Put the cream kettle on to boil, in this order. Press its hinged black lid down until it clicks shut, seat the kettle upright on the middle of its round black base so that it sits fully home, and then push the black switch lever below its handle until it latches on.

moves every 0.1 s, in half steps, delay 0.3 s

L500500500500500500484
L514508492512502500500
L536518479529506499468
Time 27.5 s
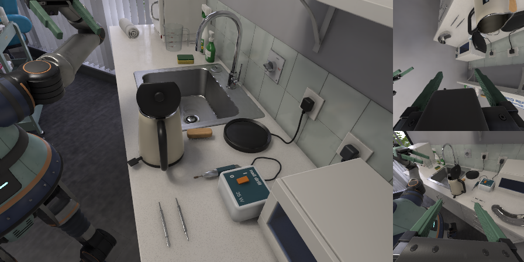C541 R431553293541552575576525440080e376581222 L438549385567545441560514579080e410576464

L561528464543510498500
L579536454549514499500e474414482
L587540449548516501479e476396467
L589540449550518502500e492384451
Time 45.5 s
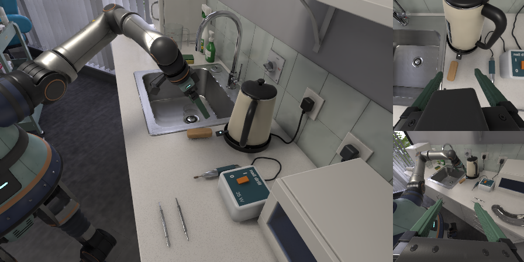C541 R431553293541552575576525440080e376581222 L509612405544587522544500410080e439559448

hold
hold
hold
hold
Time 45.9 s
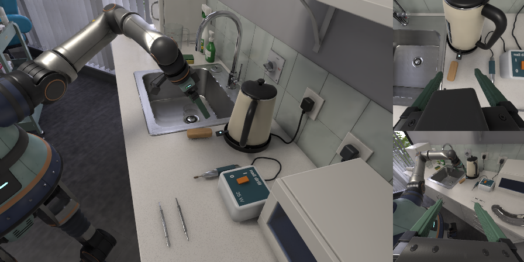C541 R431553293541552575576525440080e376581222 L509612405544587522544500410080e439559448

hold
hold
hold
hold
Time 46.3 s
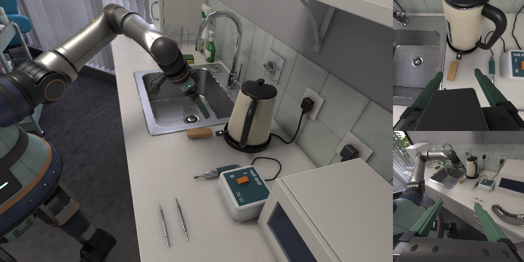C541 R431553293541552575576525440080e376581222 L509612405544587522544500410080e439559448

done
